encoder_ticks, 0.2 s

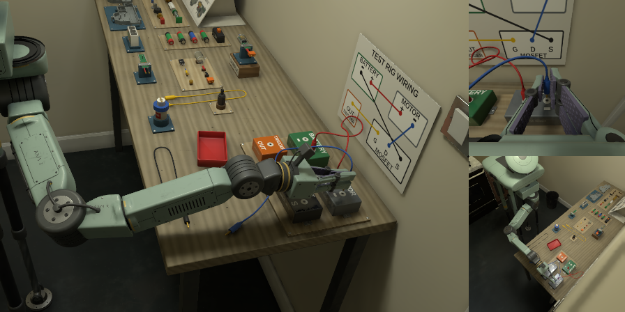R joints 83 74 -74 88 -105 25 -2, 892 -373 99, 98 1 -19, 1 -100 0, 10. Torso joints 615. Base. Camera 357 -1057 811, 28 72 -64, 95 -29 9
2996,2893,1203,3047,853,2336,2030,10,615,0,0,2048

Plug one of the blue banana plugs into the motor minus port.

2998,2885,1198,3048,845,2327,2024,0,615,0,0,2048
